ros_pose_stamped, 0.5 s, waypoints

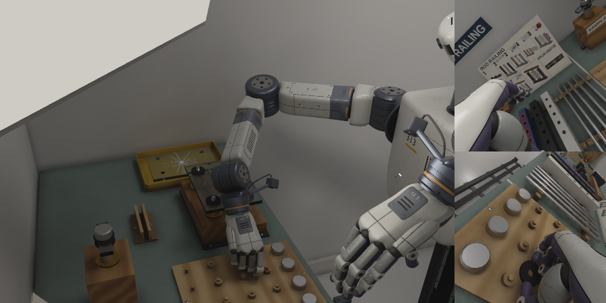R 502 -68 805, 0 0 -100, -2 100 0, 19, tips 17 23 107, 17 71 109, 6 43 74, -10 40 66, -21 39 60. L 459 306 1135, 0 0 -100, -100 0 0, 96, tips 15 12 123, 21 -106 124, 4 -106 125, -13 -107 122, -28 -104 102. Base. Camera 798 692 1596, -26 -83 -50, -96 30 0
right_pose: {position: {x: 0.5015, y: -0.0679, z: 0.8053}, orientation: {x: -0.008, y: 1.000, z: 0.001, w: 0.001}}
right_gripper: {position: 0.0191}
right_thumb: {thumb_x: 0.0168, thumb_y: 0.0230, thumb_z: 0.1074}
right_index: {index_x: 0.0167, index_y: 0.0709, index_z: 0.1085}
right_middle: {middle_x: 0.0061, middle_y: 0.0432, middle_z: 0.0742}
right_ring: {ring_x: -0.0095, ring_y: 0.0401, ring_z: 0.0662}
right_little: {little_x: -0.0210, little_y: 0.0388, little_z: 0.0598}
left_pose: {position: {x: 0.4591, y: 0.3056, z: 1.1355}, orientation: {x: 0.707, y: -0.707, z: 0.000, w: 0.000}}
left_gripper: {position: 0.0960}
left_thumb: {thumb_x: 0.0151, thumb_y: 0.0120, thumb_z: 0.1231}
left_index: {index_x: 0.0211, index_y: -0.1057, index_z: 0.1242}
left_middle: {middle_x: 0.0040, middle_y: -0.1062, middle_z: 0.1253}
left_ring: {ring_x: -0.0125, ring_y: -0.1069, ring_z: 0.1215}
left_little: {little_x: -0.0281, little_y: -0.1044, little_z: 0.1022}
base: {forward: 0.0000, left: 0.0000, turn_left: 0.000}

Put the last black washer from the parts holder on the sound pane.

right_pose: {position: {x: 0.5014, y: -0.0681, z: 0.8146}, orientation: {x: -0.008, y: 1.000, z: 0.000, w: 0.000}}
right_gripper: {position: 0.0165}
right_thumb: {thumb_x: 0.0170, thumb_y: 0.0236, thumb_z: 0.1059}
right_index: {index_x: 0.0178, index_y: 0.0664, index_z: 0.1065}
right_middle: {middle_x: 0.0061, middle_y: 0.0433, middle_z: 0.0687}
right_ring: {ring_x: -0.0095, ring_y: 0.0400, ring_z: 0.0611}
right_little: {little_x: -0.0206, little_y: 0.0388, little_z: 0.0560}
left_pose: {position: {x: 0.4596, y: 0.3056, z: 1.1352}, orientation: {x: 0.707, y: -0.707, z: 0.000, w: 0.000}}
base: {forward: 0.0000, left: 0.0001, turn_left: 0.000}
